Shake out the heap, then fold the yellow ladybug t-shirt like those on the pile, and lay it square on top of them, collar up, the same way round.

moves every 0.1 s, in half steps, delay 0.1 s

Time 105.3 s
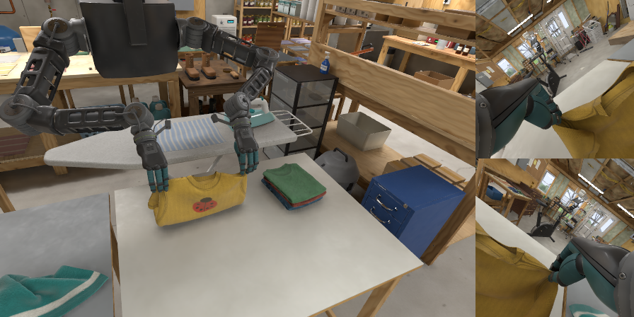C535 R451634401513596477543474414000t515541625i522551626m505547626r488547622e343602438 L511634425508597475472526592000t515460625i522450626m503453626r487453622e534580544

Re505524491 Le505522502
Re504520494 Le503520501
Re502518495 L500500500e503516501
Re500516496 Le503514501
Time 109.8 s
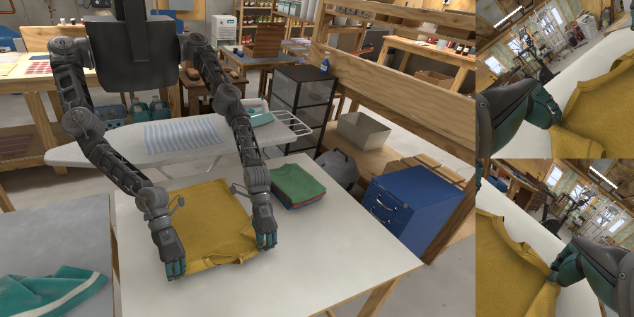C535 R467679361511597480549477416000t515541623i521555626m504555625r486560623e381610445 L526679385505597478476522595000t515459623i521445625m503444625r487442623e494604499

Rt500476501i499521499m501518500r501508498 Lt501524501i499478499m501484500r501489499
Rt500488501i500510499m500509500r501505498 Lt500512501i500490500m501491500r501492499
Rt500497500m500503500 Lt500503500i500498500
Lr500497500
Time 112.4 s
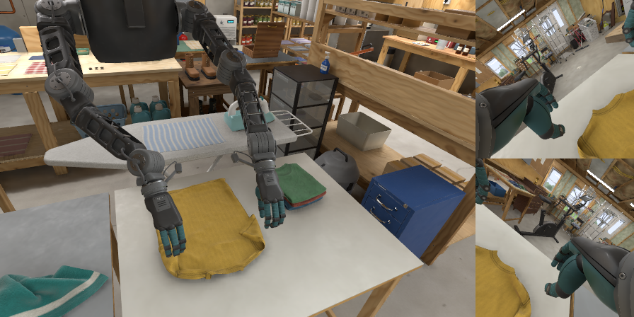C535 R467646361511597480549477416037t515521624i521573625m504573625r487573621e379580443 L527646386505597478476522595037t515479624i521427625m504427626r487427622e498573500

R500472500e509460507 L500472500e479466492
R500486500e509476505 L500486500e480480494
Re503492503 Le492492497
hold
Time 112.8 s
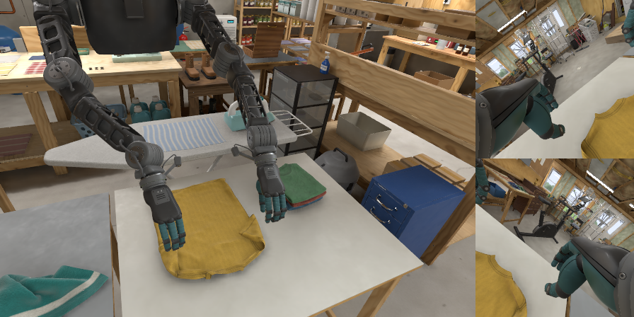C535 R467642361511597480549477416037t515521624i521573625m504573625r487573621e381573444 L526642386505597478476522595037t515479624i521427625m504427626r487427622e495567499

L502498499
hold
R500498500t500497500i500503500m500503500r500504500 Lt500502500i500498500m500498500r500498500
R497496508500496500500t500493500i500507500m500507500r500507500 L499498503500502500500t500505500i500495500m500495500r500495500
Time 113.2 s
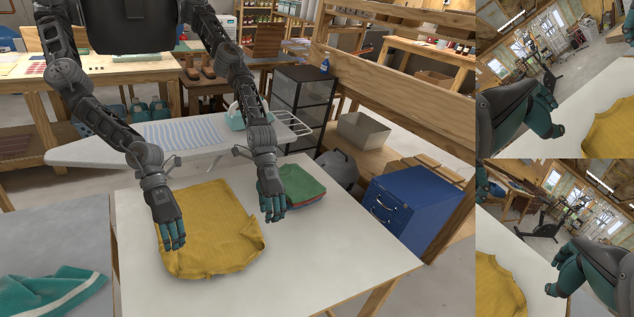C535 R467641361511597480549477416037t515521624i521573625m504573625r487573621e380573444 L526642385505597478476522595037t515479624i521427625m504427626r487427622e495567499

R494492520500492500500 L498496505500504500500
R485490537501484502500r500504500 L497494508502508499500
R483486555503476503500 L493492509502510499500
R479480568504470505500 L492488512503512501500
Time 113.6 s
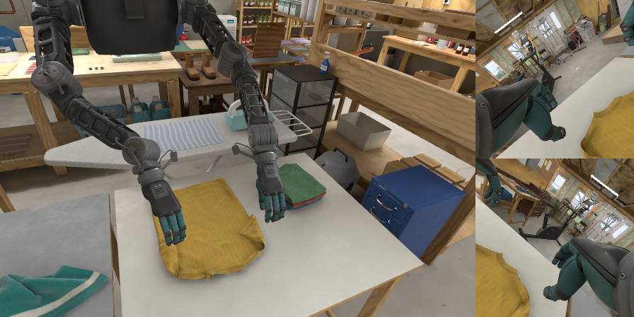C535 R464639368512598482557478421051t515514624i521579625m504580625r487580621e368576441 L526641387504598479481522596047t515484624i521422625m504422626r487422622e500566502

R480476579504466505500 L494488516503514501500
R482474584504464505500e422490481 L492486517504516500500
R485476585506462504500 L490488517504516500500
R491478585507462506500 L490486513504516500500
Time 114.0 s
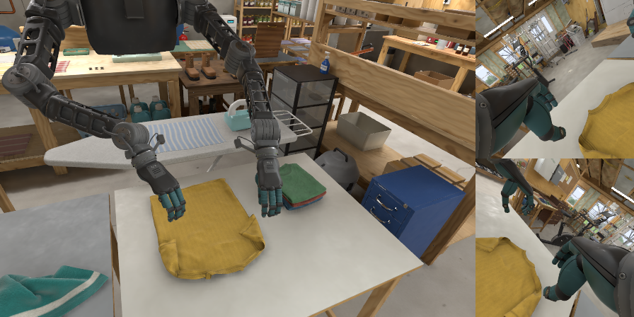C535 R461634385513598487576482437051t515514624i521579625m504580625r487580621e352575437 L524638390502598481492519598047t515484624i521422625m504422626r487422622e506565507

R495482583505462507500 L493490514504516500500
R498482581504462505500 L491488515504516500500
R499486579506464504500 L491490515504514500500
R501488578506464504500 L490488513503514501500
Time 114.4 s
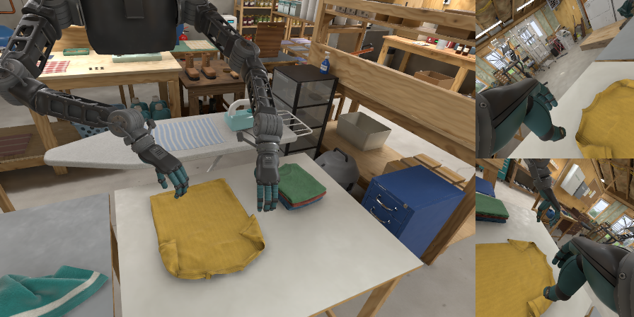C535 R460630402512599493590486459051t515514624i521579625m504580625r487580621e345573436 L522636393500599484502516599047t515484624i521422625m504422626r487422622e510565509

R503492577504462505500 L492490512503516501500
R507496576502464506500 L492490512504516500500
R513498575502468506500e508488494 L490490511504516500500
R520500576502472506500 L491488508504516498500
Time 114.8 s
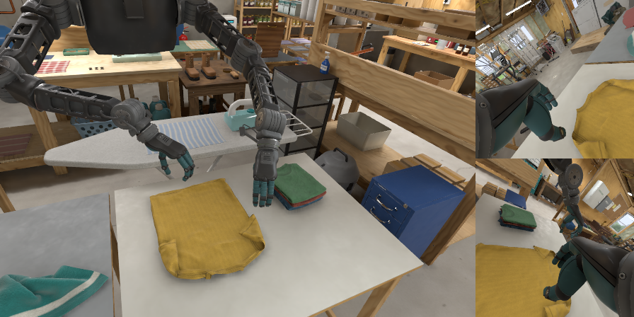C535 R461629418510600497598490483051t515514624i521579625m504580625r487580621e344570434 L520634396498599487514513598047t515484624i521422625m504422626r487422622e511565511

R525500578501472506500 L491490510504516498500
R532500580500472504500 L491492510506516498500
R539498579500472504500 L491492510506516499500
R546500580501472506500 L488490507506516499500
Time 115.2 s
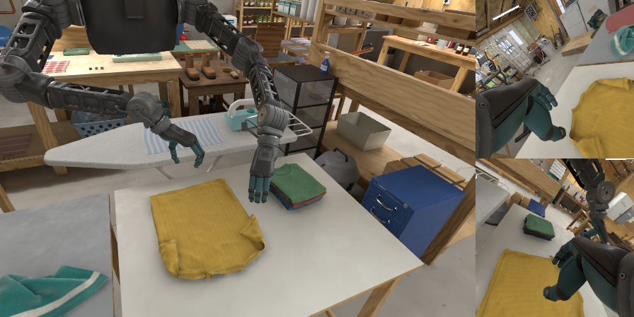C535 R467629435506600499600494503051t515514624i521579625m504580625r487580621e351571435 L518632398498600490525510596047t515484624i521422625m504422626r487422622e512564511

R550500581501472506500 L490492507504516498500
R555500583500472504500 L490492507504516498500
R559500581500472504500e575494513 L491494508506516498500
R560500574500474504500 L490492507506514499500
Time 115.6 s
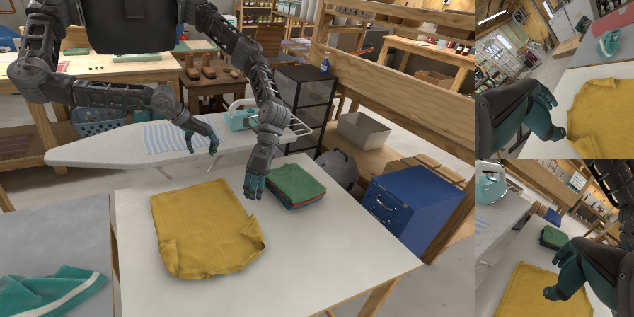C535 R478630452502600499597498523051t515514624i521579625m504580625r487580621e365571437 L516630400499600494536506593047t515484624i521422625m504422626r487422622e511563510

R556496565500478504500 L491494504504514500500
R545500553501482502500 L493496503502510499500
R534500538501486502500 L494498502502508499500
R520500520
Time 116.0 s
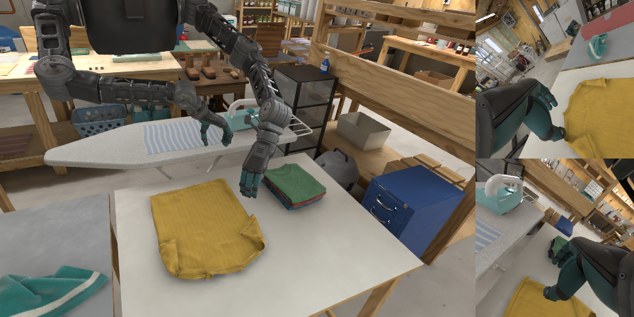C535 R488630463500600500593500536051t515514624i521579625m504580625r487580621e378571442 L514629401499600496543504590047t515484624i521422625m504422626r487422622e510563508

hold
R500500500 L500500500
hold
hold
R500504500 L500504500
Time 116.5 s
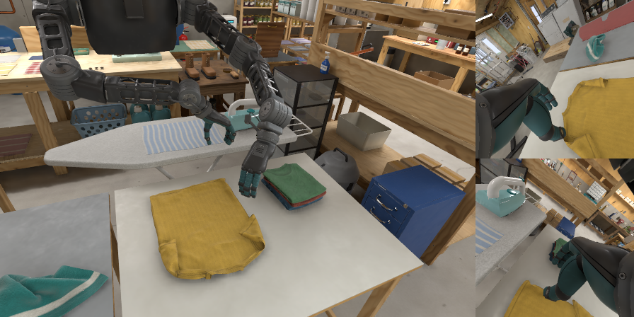C535 R489629464500600500593500537051t515514624i521579625m504580625r487580621e379570442 L514629401498600496544504590047t515484624i521422625m504422626r487422622e510562508

R500514500e499512498 L500516500e502510499
R500528500e499528498 L500530500e502524499
R498542501e499542498 L501542502e502540499
R500550500e499548503 L500548500e497546499
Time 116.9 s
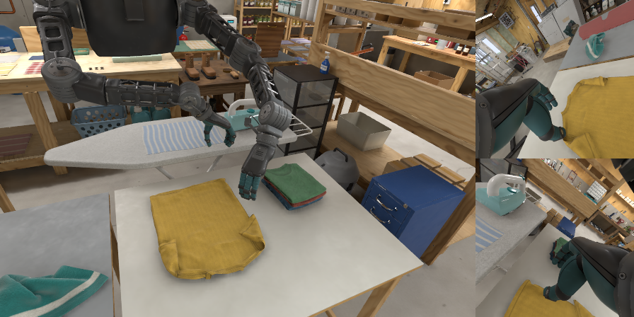C535 R489633464500600500593500537051t515514624i521579625m504580625r487580621e379575442 L514634401498600496544504590047t515484624i521422625m504422626r487422622e510567508

R500554500e501548502 L500554500e495550498
R500552500e501548502 L500552500e495548498
R500546500e500544500 L500546500e497544499
R500540500e500542500 L498540501e500542500
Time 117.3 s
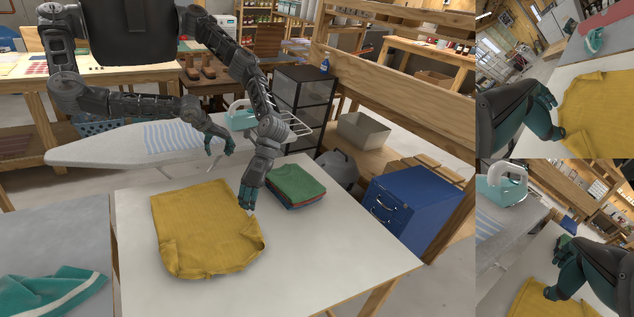C535 R489644464500600500593500537051t515514624i521579625m504580625r487580621e379585443 L514644401498600496544504590047t515484624i521422625m504422626r487422622e509577507

R500536500e499538498 L500536500e503538501
R500538500e499540498 L500538500e502540499
R500544500e500544500 L500544500e499542498
R500544500e500544500 L498544501e499542498
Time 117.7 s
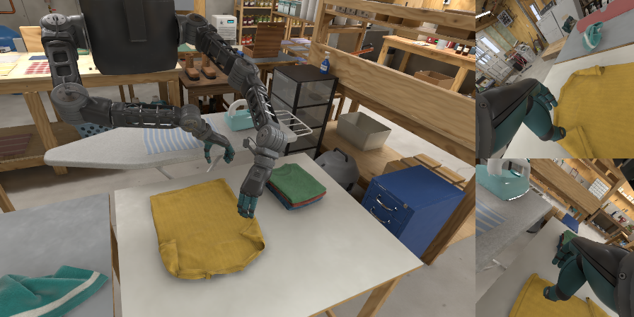C535 R489653464500600500593500537051t515514624i521579625m504580625r487580621e379594442 L514653401498600496544504590047t515484624i521422625m504422626r487422622e509585508

R500540500e500540500 L500540500e500540500
R500538500e499538498 L500538500e500540500
R500538500e500538500 L500538500e500540500
R500538500e500538500 L500536500e500538500
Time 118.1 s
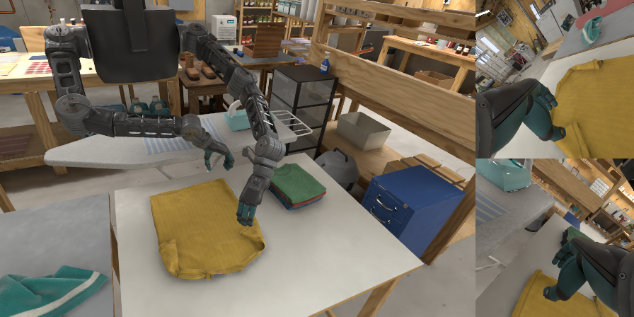C535 R489661464500600500593500537051t515514624i521579625m504580625r487580621e379602442 L514661401498600496544504590047t515484624i521422625m504422626r487422622e509594508

R500532500e499536498 L500532500e503536501
R500520500e500528496 L500520500e508528503
Re498514496 L500508500e508514503
hold
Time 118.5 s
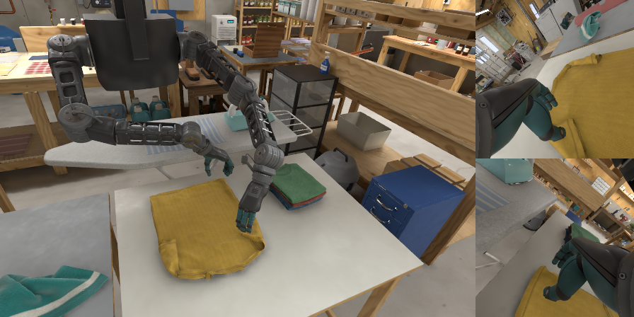C535 R489667464500600500593500537051t515514624i521579625m504580625r487580621e379608442 L514667401498600496544504590047t515484624i521422625m504422626r487422622e510599508

hold
hold
hold
R503504501t500506500i500495500m500495500r500495500 L500504500t500493500i500505500m500506500r500505500
